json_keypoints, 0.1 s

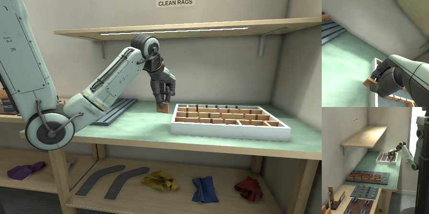R 506 165 113, 8 5 -100, 74 66 9, 4, tips 19 44 149, 31 67 150, 8 67 150, -13 46 71. Base. Camera 255 -464 295, 35 89 -28, 93 -37 -2
{"arm": {"points": [496.9, 159.7, 232.6, 497.3, 157.5, 112.0, 515.0, 173.3, 114.1], "thumb": [19.4, 44.1, 148.6], "index": [30.6, 66.8, 150.4], "middle": [7.9, 67.3, 149.7], "ring": [-12.9, 45.5, 71.4]}, "base": [0.0, 0.0, 0.000]}

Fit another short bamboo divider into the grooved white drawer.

{"arm": {"points": [547.9, 175.4, 232.2, 550.8, 172.1, 111.9, 568.5, 181.3, 113.7], "thumb": [21.5, 59.7, 143.7], "index": [28.9, 57.9, 147.2], "middle": [7.4, 59.6, 146.2], "ring": [-13.0, 45.4, 71.4]}}
